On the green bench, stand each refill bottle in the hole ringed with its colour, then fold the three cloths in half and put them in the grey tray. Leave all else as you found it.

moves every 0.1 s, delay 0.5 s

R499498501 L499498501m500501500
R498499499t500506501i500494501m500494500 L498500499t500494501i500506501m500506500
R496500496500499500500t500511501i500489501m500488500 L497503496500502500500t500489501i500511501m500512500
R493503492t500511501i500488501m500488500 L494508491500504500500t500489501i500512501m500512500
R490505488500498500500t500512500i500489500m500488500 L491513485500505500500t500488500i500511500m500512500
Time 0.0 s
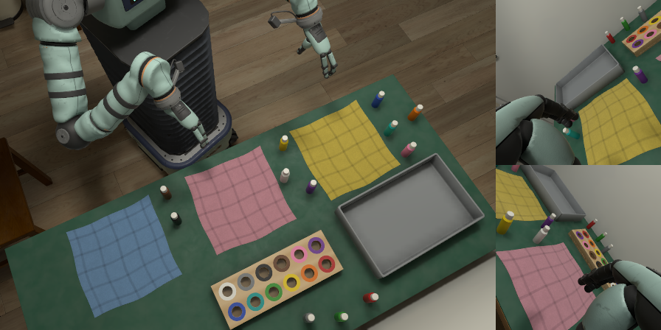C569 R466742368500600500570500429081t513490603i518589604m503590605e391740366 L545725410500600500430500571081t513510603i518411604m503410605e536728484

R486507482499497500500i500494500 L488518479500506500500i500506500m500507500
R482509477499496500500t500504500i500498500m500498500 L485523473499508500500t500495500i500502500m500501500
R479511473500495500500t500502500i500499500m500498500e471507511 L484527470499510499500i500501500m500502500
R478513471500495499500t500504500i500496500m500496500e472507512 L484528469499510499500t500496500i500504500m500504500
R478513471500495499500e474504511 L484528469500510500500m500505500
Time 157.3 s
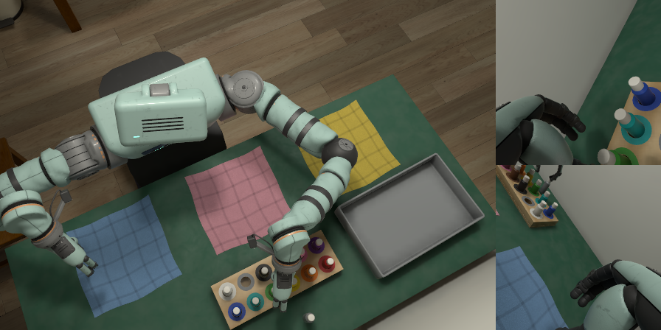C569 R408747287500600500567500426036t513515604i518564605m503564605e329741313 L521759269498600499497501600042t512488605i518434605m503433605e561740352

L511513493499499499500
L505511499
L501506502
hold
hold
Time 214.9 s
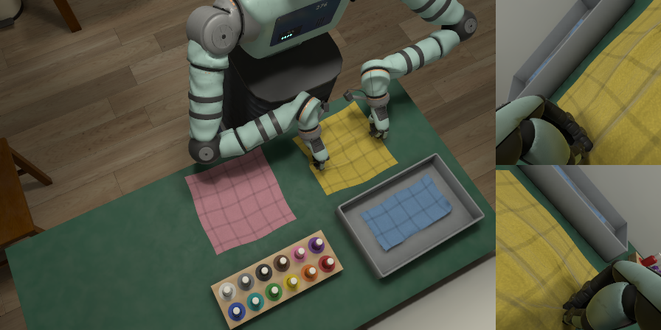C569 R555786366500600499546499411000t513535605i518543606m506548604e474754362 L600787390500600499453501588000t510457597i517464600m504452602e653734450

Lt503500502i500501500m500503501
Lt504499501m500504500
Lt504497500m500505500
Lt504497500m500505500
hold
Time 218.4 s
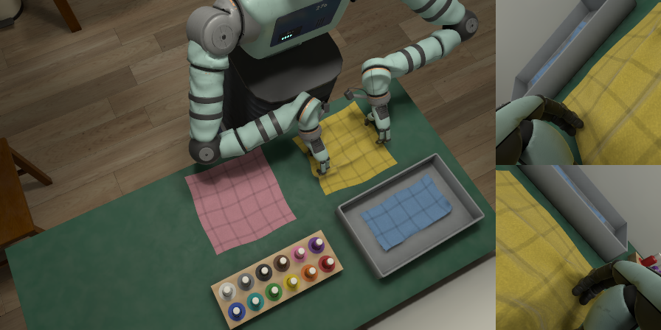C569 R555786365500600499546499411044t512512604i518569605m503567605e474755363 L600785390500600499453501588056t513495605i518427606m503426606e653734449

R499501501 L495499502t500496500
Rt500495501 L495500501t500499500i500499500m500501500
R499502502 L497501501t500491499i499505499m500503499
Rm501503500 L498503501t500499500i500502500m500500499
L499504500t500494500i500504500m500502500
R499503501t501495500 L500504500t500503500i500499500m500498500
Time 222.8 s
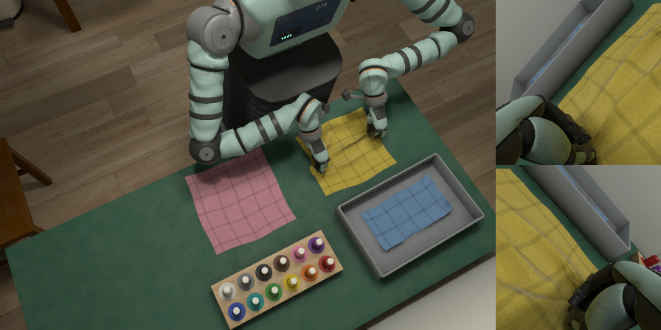C569 R555787365499600500546501411000t514539598i518548602m503551602e474755363 L599786390501600498453502588002t513467605i518454606m504451605e652736449

Ri498477489m500490497 Lt506460474
Rm500490496
Rt503525484i498476487
Rt503526483i498475487m501490495 Li496530482m503511494
hold
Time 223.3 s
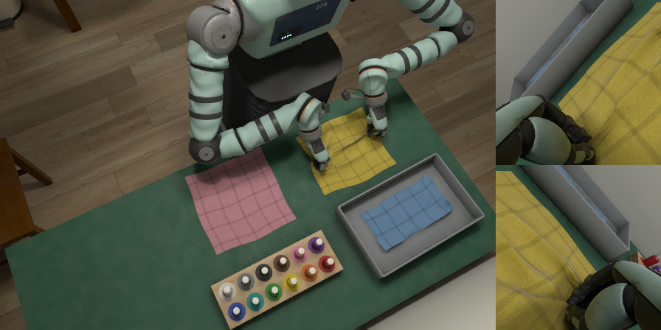C569 R555787365500600500546501411000t515539600i518547604m504548603e474754363 L599786390501600498453502588000t513466605i518455606m501456604e652736449

Rt503527483
hold
Ri498475486m501490495
Rt503528482
hold
hold
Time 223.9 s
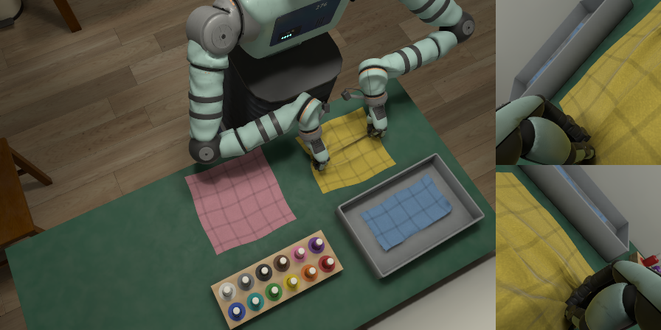C569 R555787365500600500546500411000t515538601i518547605m503545603e474754362 L599786390501600498453502588000t513465605i518455606m504455604e652736449

Rt503528482
Ri498474486
L499502501
L499501501
Rm500489494 L499500500t504467481i497525487m499510495
Rt503529481i498474485 L500500499t501482492i498513494m499505498
L501500498t499503499i499497499m499496500
L501499497t499501500i500499499m500500501
L502499497t499506500i500494499m500494501
L501499498t500504500i500496499m500498501
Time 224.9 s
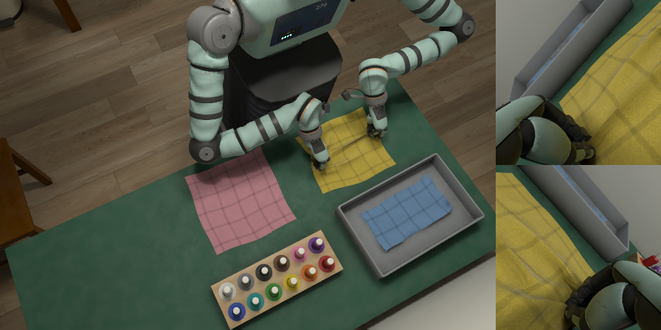C569 R555787365500600500546501411000t515539601i518546605m505545604e474755362 L599786390501600498453502588000t514465605i519455606m505455605e652736449

L501499498t500509499i500492499m500493500
L501499498t499505499i500499500m500499500
L501499498t500509499i500495501m500493500
L501499498t500503500i500498501m500496500
L501499498t500505501i500493500m500492500
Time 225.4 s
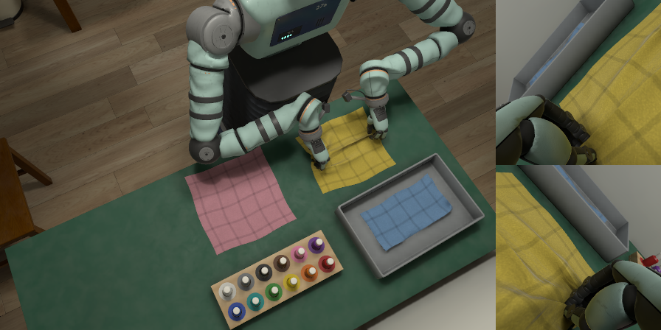C569 R555787365499600500546501411000t516538601i518546605m507545604e474755363 L599786389500600499453501588005t513469605i518452605m503452605e652735449

L501499498
hold
hold
L499499500t500501500
hold
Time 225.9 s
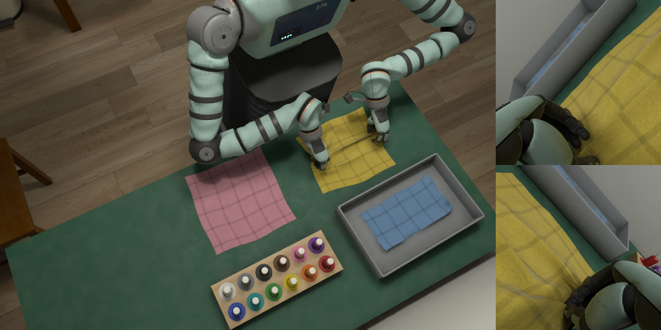C569 R555787365499600500546501411000t516538601i518546605m507545604e474755363 L600786387500600499453501588020t513478604i518446605m503446605e652735448

hold
Lt500501500
hold
Lt501502500
L500501500501500501500
L500502500502500501500
L499503501t500499500m500501500
L499503502501500500500t500496500i500504500m500504500
L498503503
L498504504t500495500m500500501
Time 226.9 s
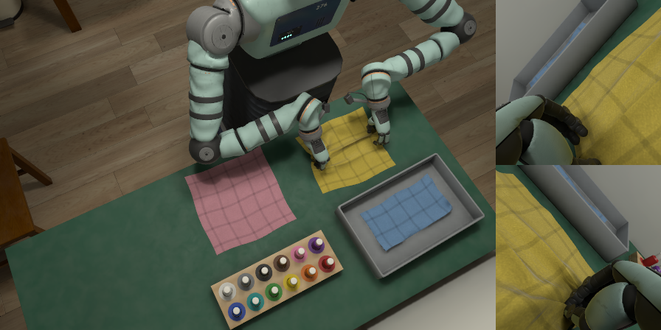C569 R555787365499600500546501411000t516538601i518546605m507545604e474755363 L600786387500600499453501588027t512481604i518441605m503441605e652735448

L497504505501500501500t500495500i499500500m500499500
L497504505t500495500i500501500m500498500
L497504505t500495500
L497504505t500495500i500502500
L497504505t500495500m500501500
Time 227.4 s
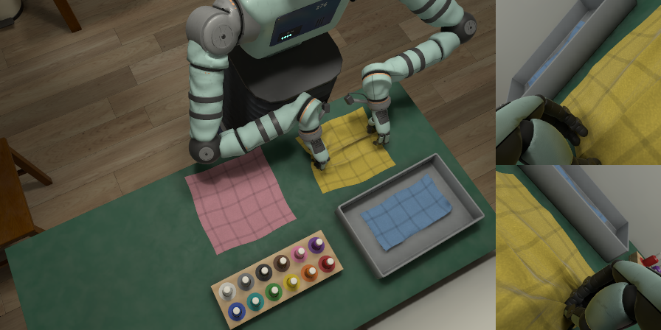C569 R555787365500600500546501411000t516538601i518546605m507545604e474754363 L600786387500600500453500588026t513480605i518441605m503443605e652734448

L497504505t500495500i500503499
L497504505t500495500i500503499
L498504504t500495500i500502500
Lt500495500i500499500m500501500
Lt500495500m500501500
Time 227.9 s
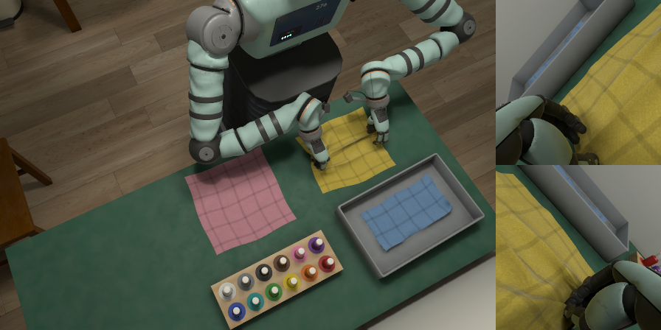C569 R555787365500600500546501411000t516539601i518546605m507545604e474754363 L599786388500600500453500588024t512474605i518435606m503439605e652735448

Lt500494500
Lt501488496i500509499m500505499
Lt503473486i499520495m501512497
Lt506462474i499528490m501517494
Lt506468477i499522491m500515495
Lt506473480i500520492
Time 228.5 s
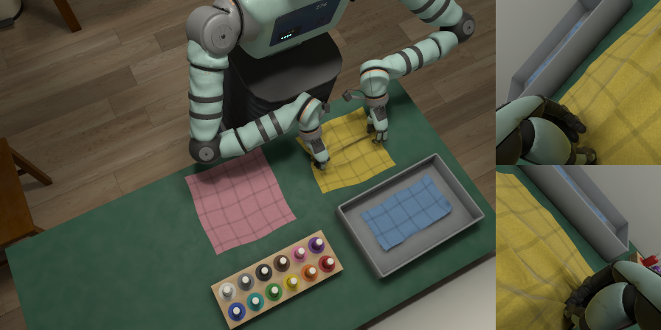C569 R555787365500600500546500411000t516539601i518546605m507545604e474754362 L599786389500600500453499589020t512468605i518435606m503436606e652735449

hold
hold
hold
R499499501 L498498500
R499495500 L498494500
